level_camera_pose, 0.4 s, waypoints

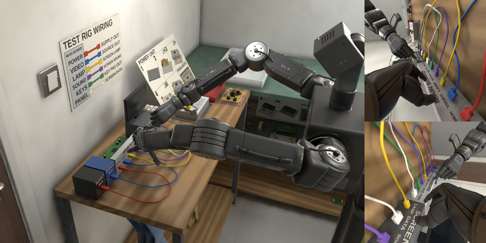R -112 764 1216, -70 65 29, -38 0 -93, 24, tips 12 14 105, 13 65 105, 5 36 62, -9 34 55, -18 33 50. L -175 764 1054, -70 66 27, -37 -1 -93, 24, tips 12 -14 105, 12 -65 105, 6 -36 63, -8 -34 55, -18 -33 50. Base. Camera 851, 0 53 85, 100 -1 0
R472691554430565529462500407024t500500500i500500500m500500500r500500500l500500500 L456691513430566527463499407024t500500500i500500500m500500500r500500500l500500500 B500500500

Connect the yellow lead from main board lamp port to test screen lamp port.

R490678556430565528462500407025t500499500i500501500l501500499 L468678500430566527463499407025t500501500i500499500
